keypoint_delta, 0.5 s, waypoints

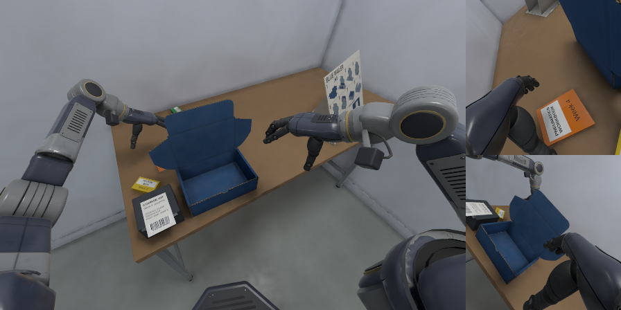R 134 326 304, -21 97 15, -78 -26 58, 96, tips 15 -12 123, 21 105 125, 4 106 125, -13 107 121, -28 105 102. L -298 466 498, 1 100 -5, -81 -3 -59, 96, tips 15 26 115, 21 -120 116, 4 -121 117, -12 -121 113, -28 -116 93. Base. Head -8 48. Camera 1380, 0 74 67, 100 0 0

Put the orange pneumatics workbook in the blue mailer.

R500500500t500501501i500501500m500500500r500500500l500500500 L510516506493498500498503494t500500500i500500500m500500500r500500500l500498499 B500500500 E501500
